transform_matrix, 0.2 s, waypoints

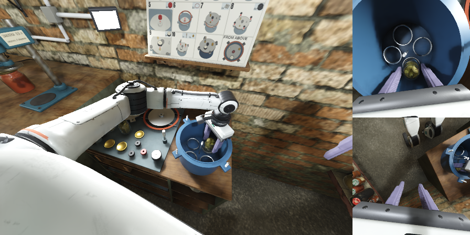R 422 -291 287, 0 0 -100, 51 86 0, 50. L 493 12 61, 0 0 -100, 68 73 0, 67. Base. Head 25 46. Camera 143 34 567, 63 29 -72, 42 -91 0
right matrix: -0.861 0.508 0.002 0.422 0.508 0.861 -0.002 -0.291 -0.002 -0.001 -1.000 0.287; gripper: 0.050
left matrix: -0.733 0.681 -0.002 0.493 0.681 0.733 -0.004 0.012 -0.001 -0.004 -1.000 0.061; gripper: 0.067
base: 0.000 0.000 0.000
head: 0.436 0.805

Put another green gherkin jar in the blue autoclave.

right matrix: -0.861 0.508 0.002 0.421 0.508 0.861 -0.002 -0.291 -0.003 -0.001 -1.000 0.287
left matrix: -0.732 0.681 -0.002 0.492 0.681 0.732 -0.004 0.013 -0.001 -0.004 -1.000 0.061
